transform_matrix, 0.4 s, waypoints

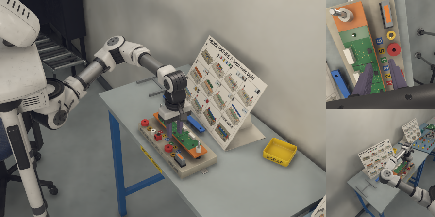R 649 -201 100, 1 0 -100, -99 -17 -1, 32. Base. Camera 178 -1259 1097, 30 74 -61, 93 -37 0
matrix: 0.166 -0.986 0.008 0.649 -0.986 -0.166 -0.003 -0.201 0.004 -0.007 -1.000 0.100; gripper: 0.032
base: 0.000 0.000 0.000

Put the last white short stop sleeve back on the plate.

matrix: 0.166 -0.986 0.000 0.599 -0.986 -0.166 -0.001 -0.112 0.001 0.000 -1.000 0.082
